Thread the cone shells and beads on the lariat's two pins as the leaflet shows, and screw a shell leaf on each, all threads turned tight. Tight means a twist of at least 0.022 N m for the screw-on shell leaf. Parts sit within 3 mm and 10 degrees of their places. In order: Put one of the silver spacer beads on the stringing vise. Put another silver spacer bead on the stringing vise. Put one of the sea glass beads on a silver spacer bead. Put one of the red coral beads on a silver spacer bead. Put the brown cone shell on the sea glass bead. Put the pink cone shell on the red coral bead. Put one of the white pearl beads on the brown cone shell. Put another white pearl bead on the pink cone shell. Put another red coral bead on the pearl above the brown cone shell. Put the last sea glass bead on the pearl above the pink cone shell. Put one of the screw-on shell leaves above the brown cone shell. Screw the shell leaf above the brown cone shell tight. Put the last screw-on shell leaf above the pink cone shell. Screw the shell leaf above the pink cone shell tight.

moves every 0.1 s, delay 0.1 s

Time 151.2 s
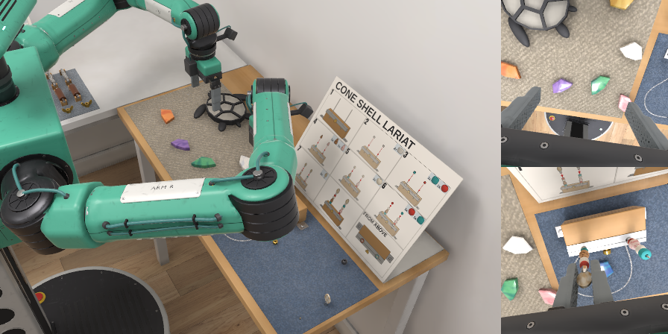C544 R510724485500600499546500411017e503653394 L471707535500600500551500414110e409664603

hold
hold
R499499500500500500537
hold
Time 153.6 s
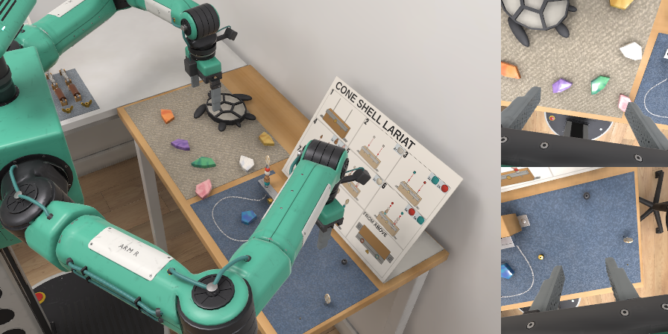C544 R534722427500600500548500412054e486660348 L471707535500600500551500414110e409664603

R515528462499499499500
R512531468
R509532475500499500500
R505531485e500508499
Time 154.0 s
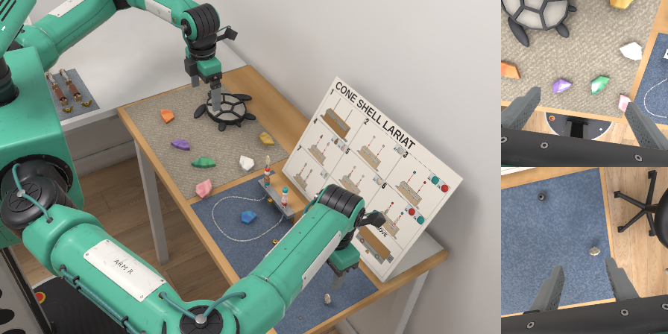C544 R540735411500600500549500413054e481666340 L471707535500600500551500414110e409664603

R502526495e503504503
R500517500
R499509500
R499503500500499499500
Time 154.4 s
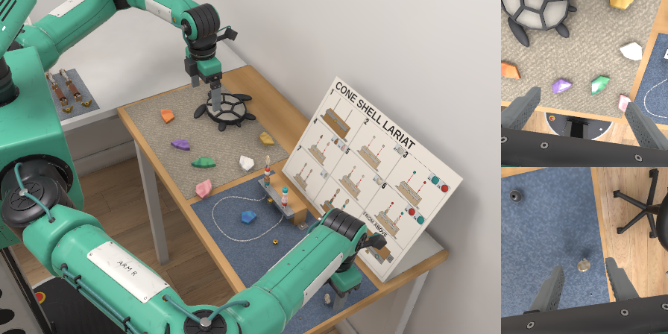C544 R541746408500600500550500413054e481669340 L471707535500600500551500414110e409664603

hold
hold
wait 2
R498498502
hold
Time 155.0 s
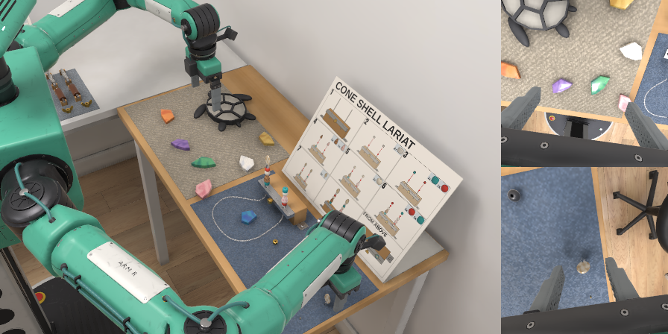C544 R541746408500600500551500414054e481669339 L471707535500600500551500414110e409664603

hold
hold
R499500501
R499502501
R499503500
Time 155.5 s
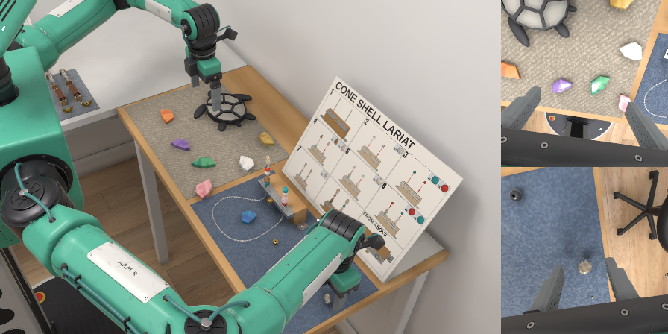C544 R541747408500600500551500414054e481669340 L471707535500600500551500414110e409664603

R499504500
R499504500
R499504500
R499504501
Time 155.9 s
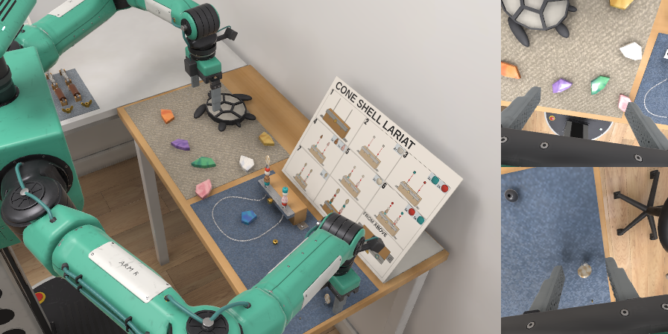C544 R541749408500600500551500414054e481670340 L471707535500600500551500414110e409664603

R499504501
R499504500
R499504500
R499504500
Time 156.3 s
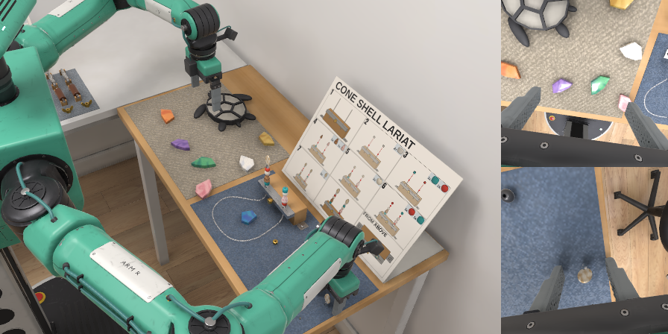C544 R541751408500600500551500414054e482671340 L471707535500600500551500414110e409664603

R499504500
R499504500
R499504500
R498504500
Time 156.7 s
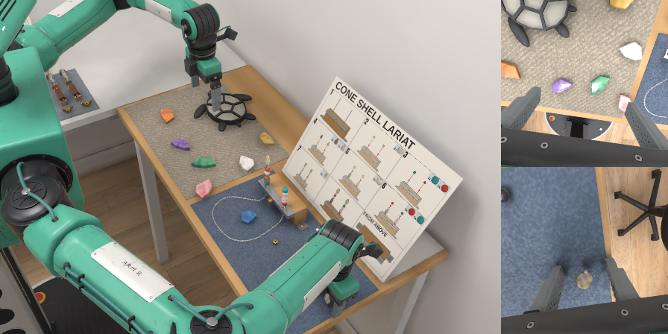C544 R541754408500600500551500414054e482671341 L471707535500600500551500414110e409664603

R499499500
hold
hold
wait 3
R499499501500500500460
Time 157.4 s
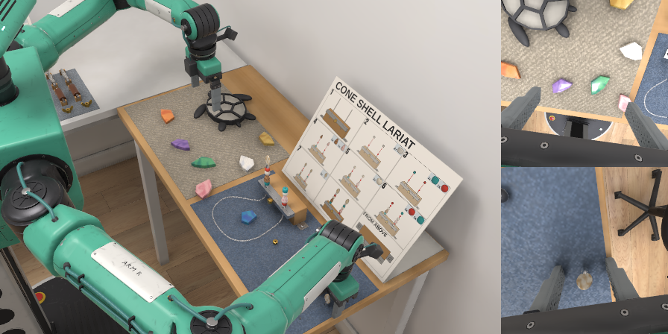C544 R541754408500600500551500414054e482672341 L471707535500600500551500414110e409664603

R499499501500501500460
R499499500499501500460
R498499500500500500478
hold
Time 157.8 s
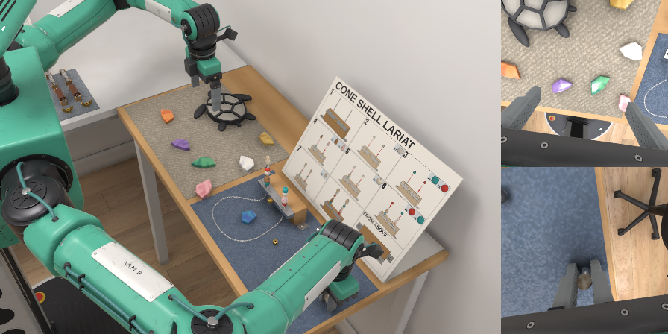C544 R541754408500600500550500413017e482672341 L471707535500600500551500414110e409664603

hold
R499498500
R499493500
R499486501
R497474504
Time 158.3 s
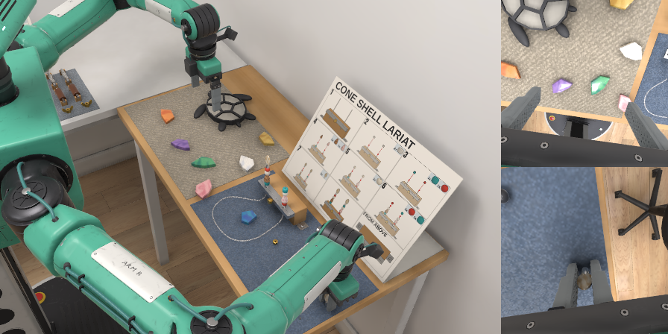C544 R541753408500600500550500414017e482672341 L471707535500600500551500414110e409664603

R495463509
R492458519
R489460529
R487465536e513483519
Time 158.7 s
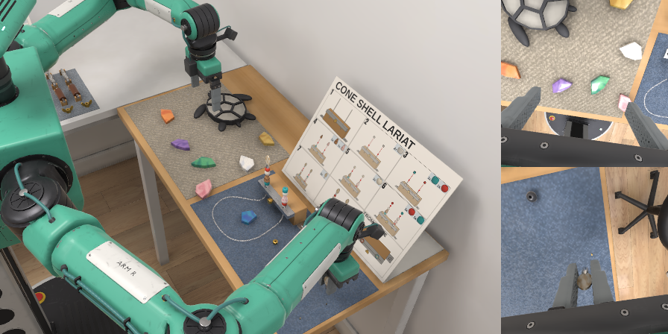C544 R540739412500600500550500413017e482668341 L471707535500600500551500414110e409664603

R485470540
R484474543
R483478545
R482481546
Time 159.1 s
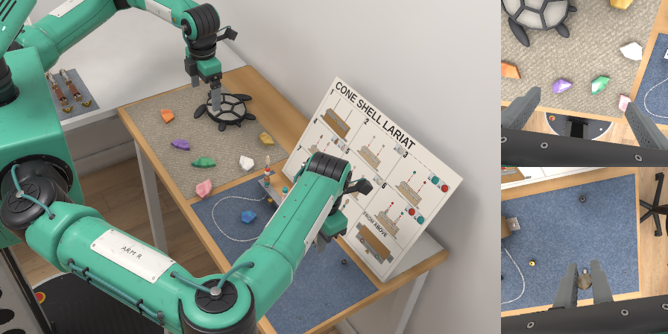C544 R534726430500600500550500413017e488662349 L471707535500600500551500414110e409664603

R482485546
R483488546500499500500e516488536
R483491544e514488535
R485495539e512493532
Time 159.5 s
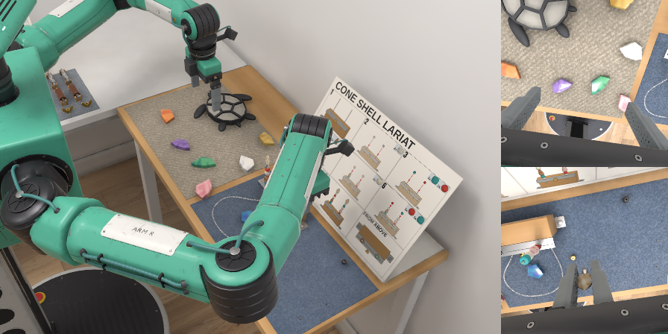C544 R527719450500600500551500414017e495657363 L471707535500600500551500414110e409664603

R487499533e510497528
R490502526
R493505519
R495506511
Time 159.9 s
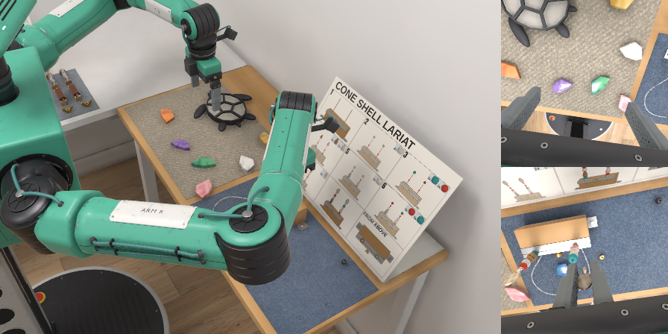C544 R522718466500600500551500414017e499654376 L471707535500600500551500414110e409664603

R497505505
R498503501
hold
hold
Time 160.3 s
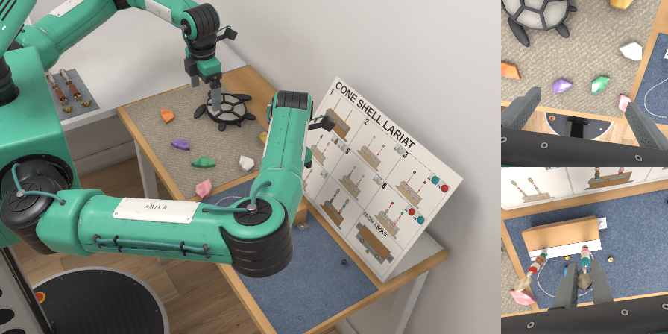C544 R520721469500600500551500414017e500655378 L471707535500600500551500414110e409664603

hold
hold
hold
R499500499
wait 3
R499500500
R499502500
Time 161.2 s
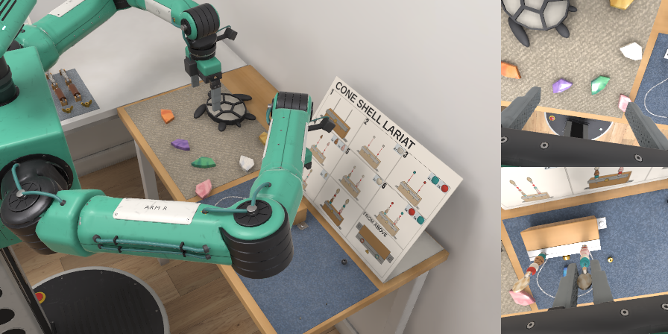C544 R520721469500600500551500414017e500655378 L471707535500600500551500414110e409664603

R499503500
R499504500
R499504500
R499504500
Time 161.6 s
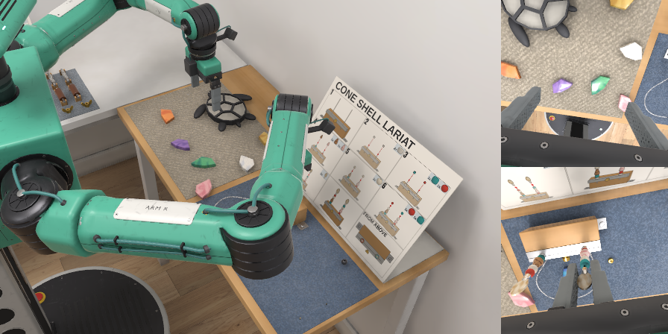C544 R520723469500600500551500414017e501656378 L471707535500600500551500414110e409664603

R499503500
R499501500
hold
hold
R499501500500523499500
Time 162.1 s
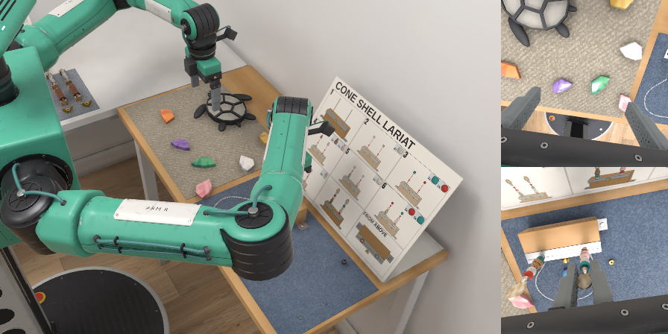C544 R521724469500600500551500414017e501657378 L471707535500600500551500414110e409664603

R499501500500546499500e500495504
R499501500500553500500
R499501501500554500500
R498501501500554500500e500495504
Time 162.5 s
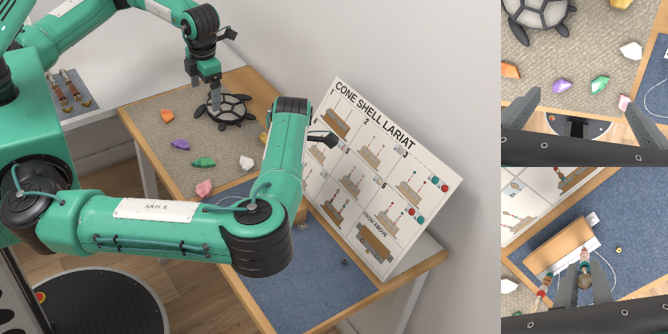C544 R521724468500600500499500400017e500655378 L471707535500600500551500414110e409664603

R499501501501554500500
R499501502501554499500
R499501502500554499500e500495505
R499501502501554500500
